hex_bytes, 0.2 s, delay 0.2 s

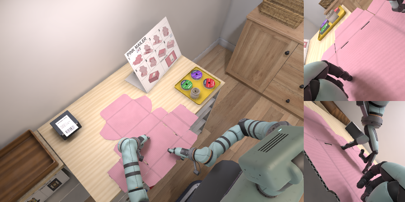R 102 1118 370, -30 94 14, -85 -33 41, 29, tips 13 11 91, 13 68 91, 5 37 62. L -63 1121 430, 0 100 0, -56 1 -83, 62, tips 13 12 103, 13 -90 103, 6 -36 63. Base. Camera 1131, -1 84 54, 100 2 0

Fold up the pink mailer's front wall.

79393A77D88C7BC8DFA5C8008008008008008008008008008008008008008008006A08008008007FC815805800800800800800800
